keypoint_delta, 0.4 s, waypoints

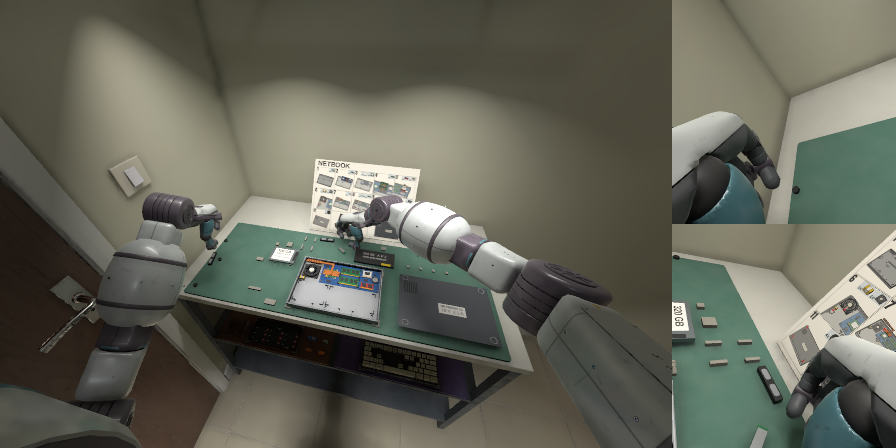R 41 677 672, -16 98 -9, -58 -2 81, 19, tips 24 31 133, 25 86 135, 9 54 93. L -408 574 598, -2 100 7, 22 7 -97, 32, tips 24 -22 137, 24 -94 138, 9 -55 93. Base. Head 13 41. Camera 721, 0 65 76, 100 0 0

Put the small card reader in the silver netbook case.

R482530487505501497500501505t500500500i500500500m500500500 L500500500501500496499499505t500500500i500500500m500500500 B500500500 E500500
